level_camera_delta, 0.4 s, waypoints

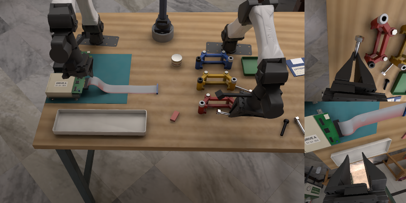R -267 867 787, 17 96 -22, 98 -17 -1, 38. L 248 936 651, -23 97 6, 11 -3 99, 9. Camera 1007, -3 80 61, 100 3 0

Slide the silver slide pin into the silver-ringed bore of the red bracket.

R597480494466479475500 L410455541510502546491
